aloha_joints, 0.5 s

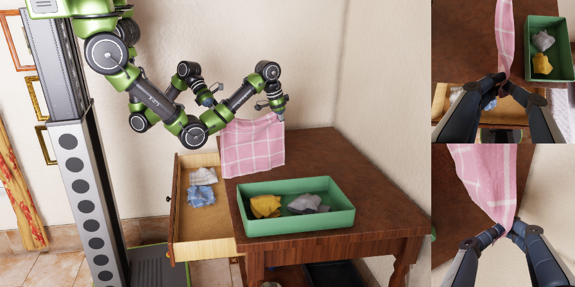R joints -12 32 95 -5 -109 -74, 676 -33 1060, 31 62 -72, -11 78 62, 0, tips 0 -4 145, 12 2 147, -12 3 147. L joints -31 1 138 24 -95 114, 447 -11 1060, 53 -5 -85, -11 -99 -1, 0, tips 0 3 145, 12 -3 148, -12 -1 146. Torso joints 650. Base. Camera 249 -1213 1542, 12 89 -43, 99 -16 -5
[-0.539, 0.010, 2.415, 0.422, -1.651, 1.989, 0.00, 0.000, 0.003, 0.145, 0.012, -0.003, 0.148, -0.012, -0.001, 0.146, -0.202, 0.552, 1.656, -0.094, -1.903, -1.300, 0.00, 0.000, -0.004, 0.145, 0.012, 0.002, 0.147, -0.012, 0.003, 0.147, 0.650, 0.000, 0.000, 0.000]

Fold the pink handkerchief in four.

[-0.547, -0.003, 2.430, 0.416, -1.651, 1.996, 0.00, 0.000, -0.027, 0.123, 0.012, 0.024, 0.131, -0.012, 0.022, 0.132, -0.199, 0.566, 1.632, -0.094, -1.892, -1.301, 0.00, 0.000, 0.027, 0.124, 0.012, -0.023, 0.131, -0.012, -0.023, 0.131, 0.650, 0.000, 0.000, 0.000]
